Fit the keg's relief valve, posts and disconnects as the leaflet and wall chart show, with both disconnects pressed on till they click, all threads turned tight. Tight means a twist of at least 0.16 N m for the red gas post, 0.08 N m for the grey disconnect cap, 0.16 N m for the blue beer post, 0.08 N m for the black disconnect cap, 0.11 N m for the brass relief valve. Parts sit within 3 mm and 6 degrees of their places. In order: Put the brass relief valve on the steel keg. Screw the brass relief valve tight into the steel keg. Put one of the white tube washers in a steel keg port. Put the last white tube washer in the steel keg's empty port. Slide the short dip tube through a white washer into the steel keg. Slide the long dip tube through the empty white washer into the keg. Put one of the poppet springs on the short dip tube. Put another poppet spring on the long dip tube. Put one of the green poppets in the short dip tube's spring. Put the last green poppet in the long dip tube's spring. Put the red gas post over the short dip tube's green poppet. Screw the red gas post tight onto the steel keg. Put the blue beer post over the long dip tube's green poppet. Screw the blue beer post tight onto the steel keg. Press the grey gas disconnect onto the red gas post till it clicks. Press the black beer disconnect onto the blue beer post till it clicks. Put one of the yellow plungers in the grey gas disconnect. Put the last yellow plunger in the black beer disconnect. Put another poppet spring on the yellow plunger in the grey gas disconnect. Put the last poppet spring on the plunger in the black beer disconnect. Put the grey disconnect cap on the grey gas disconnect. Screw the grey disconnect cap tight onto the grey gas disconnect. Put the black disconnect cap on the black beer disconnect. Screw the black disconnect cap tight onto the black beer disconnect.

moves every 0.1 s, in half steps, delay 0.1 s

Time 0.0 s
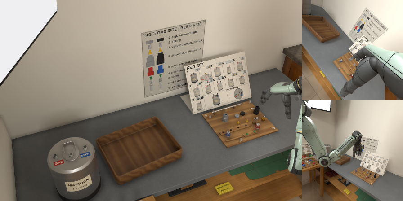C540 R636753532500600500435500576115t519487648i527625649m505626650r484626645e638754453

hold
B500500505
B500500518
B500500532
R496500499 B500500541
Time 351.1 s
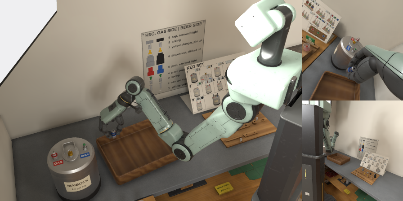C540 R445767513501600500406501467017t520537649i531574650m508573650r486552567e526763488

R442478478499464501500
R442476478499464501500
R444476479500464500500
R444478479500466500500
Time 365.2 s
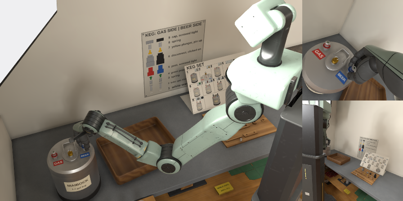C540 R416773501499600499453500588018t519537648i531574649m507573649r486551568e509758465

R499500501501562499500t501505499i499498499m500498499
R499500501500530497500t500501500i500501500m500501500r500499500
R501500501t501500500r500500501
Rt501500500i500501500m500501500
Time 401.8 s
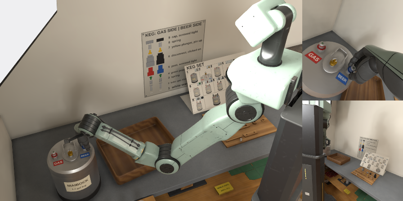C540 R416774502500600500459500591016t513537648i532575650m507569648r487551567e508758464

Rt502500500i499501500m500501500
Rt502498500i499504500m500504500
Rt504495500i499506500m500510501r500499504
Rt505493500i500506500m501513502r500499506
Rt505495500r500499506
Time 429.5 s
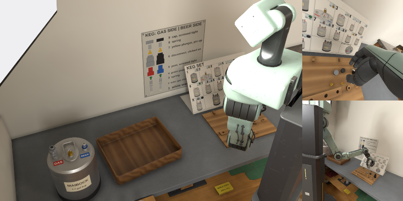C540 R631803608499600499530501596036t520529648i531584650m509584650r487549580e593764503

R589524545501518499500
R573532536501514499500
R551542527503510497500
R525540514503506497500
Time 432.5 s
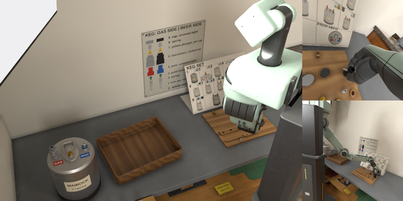C540 R651826617500600500542500591022t519532649i531573651m508574650r487549580e602755513

Rt501516497i499493498m500496498r500500497
Rt502520495i499491497m500495497r500500496
Rt502517495
Rt502517496i498490497m499493497r500500497
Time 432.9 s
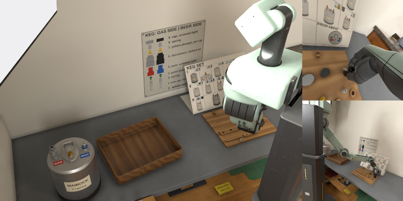C540 R651827617500600500542500591019t519535649i532573650m508573650r487549576e602755513

Rt502516496r500500497
Rr500500497
Rt503516496m500493497r500501497
Rr500501497
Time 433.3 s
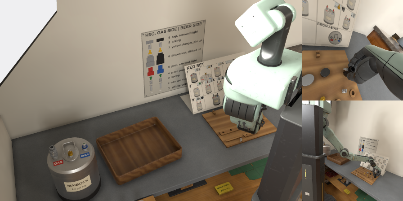C540 R651827617500600500542500591018t518535649i531573650m507573650r487549573e602755513

hold
R500496500r500501497
R499490499
R496472496
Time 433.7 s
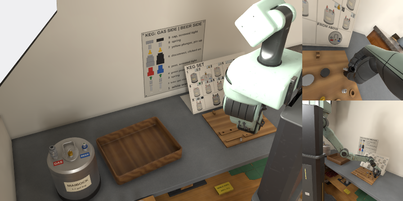C540 R651826617500600500542500591018t519535649i531573650m508573650r487550569e602755513

R487456494500498500500r500501498
R461458481500492500500t503517495
R435466468500484500500t504520494i498488496m500492496
R417472461499478501500t504522493i497487495m500491496
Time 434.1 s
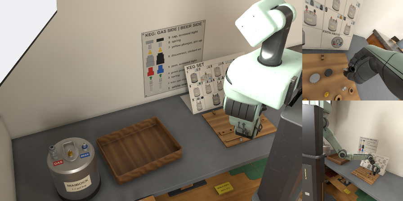C540 R645818614500600500538499592018t519535649i531573650m508573650r487551567e598759509

R411472458499478501500
R408474455499478501500i497487496
R407474454499478501500
R407474454499476501500
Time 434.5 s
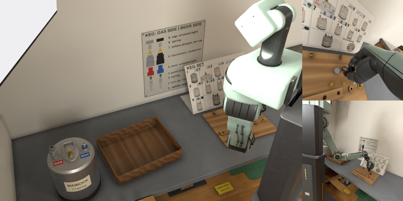C540 R625811605501600501522499597018t519536649i531573650m508573649r487551567e589768498

R407474454499476501500
R406474455497478503500
R406474455497478503500
R407474454499476501500
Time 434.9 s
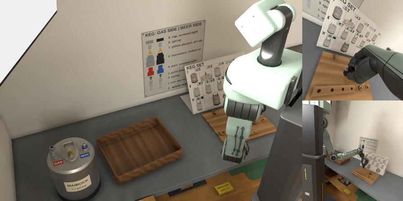C540 R604805594501600501505499600018t519536649i531573651m508573649r487551567e581773487

R408474455499476501500
R406474455497478503500
R406474455497478503500
R407474457499476501500
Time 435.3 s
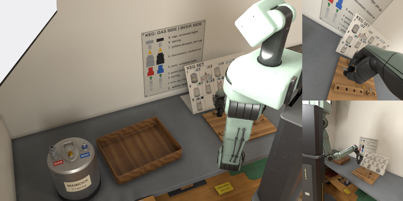C540 R584799584501600501488499599018t519536649i531573651m508573649r487551567e575776478

R408472455499476501500
R408472455499478501500
R407474454499478501500
R406474455497476503500
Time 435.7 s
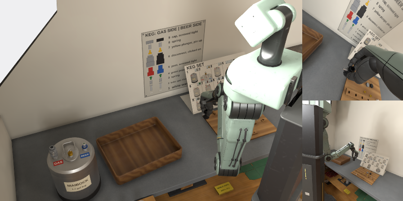C540 R563793574501600501471499596018t519536649i531573651m508573649r487551567e571778472

R406474455497476503500
R407472457499478501500
R407472457499478501500
R407474454499476501500
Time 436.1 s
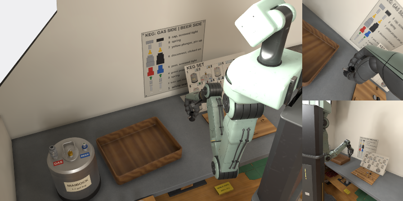C540 R540786563501600501453500588018t519536649i531573651m508573649r487551567e568778469

R407474454499476501500t504521494i497485495
R406474455497478503500
R406472455497478503500
R406472455499476501500
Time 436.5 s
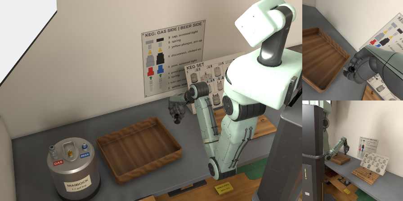C540 R522781554501600500440500580018t519536649i531573651m508572649r487551567e566778469

R406472455499476501500
R406472455499478501500
R406472455499478501500
R406474455499476501500
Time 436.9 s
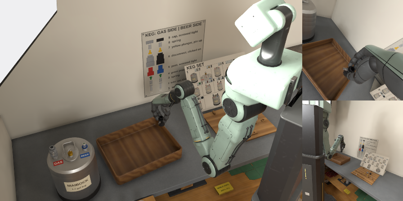C540 R502775544501600501427501569018t519536649i531573651m508572649r487551567e560777473

R407472457497476503500
R406472455497478503500
R406472455499478501500
R406472455499478501500
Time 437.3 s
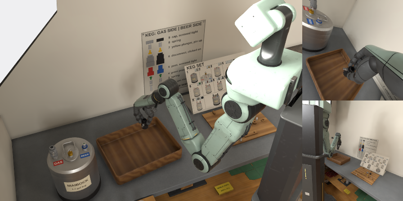C540 R481769534501600500417501555018t519536649i531573651m508572649r487551567e550774478

R406472455500478503500
R407472454500476503500
R407472454499476501500
R407472454499478501500
